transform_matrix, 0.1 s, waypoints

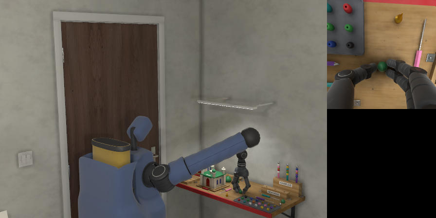R 768 -323 21, 0 0 -100, 6 100 0, 22, tips 0 -22 175, 15 23 177, -15 22 177. Base. Camera -1581 -1869 1049, 71 69 -16, 70 -72 -1
matrix: -0.998 0.058 -0.001 0.768 0.058 0.998 -0.002 -0.323 0.001 -0.002 -1.000 0.021; gripper: 0.022; thumb: 0.000 -0.022 0.175; index: 0.015 0.023 0.177; middle: -0.015 0.022 0.177
base: 0.000 0.000 0.000

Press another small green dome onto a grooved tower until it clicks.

matrix: -0.998 0.057 -0.006 0.768 0.057 0.998 -0.017 -0.323 0.005 -0.017 -1.000 0.019; gripper: 0.025; thumb: 0.000 -0.022 0.176; index: 0.015 0.022 0.178; middle: -0.015 0.022 0.178
